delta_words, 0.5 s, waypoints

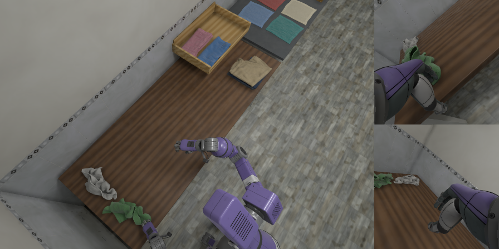R -4 1271 397, -26 97 5, -95 -26 19, 40, tips 15 19 124, 21 74 125, 4 74 125, -13 75 121. L -189 1566 -18, 0 100 1, 67 1 -74, 67, tips 15 -6 125, 21 -88 125, 4 -89 125, -12 -88 122. Base. Camera 1583, 2 91 41, 100 -2 0

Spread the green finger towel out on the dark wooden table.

R right 0 close 1t500500500 L right 28 down 1 near 23 tipaway 0 close 2t500499500i500502500m500503500r500500500 B500500500
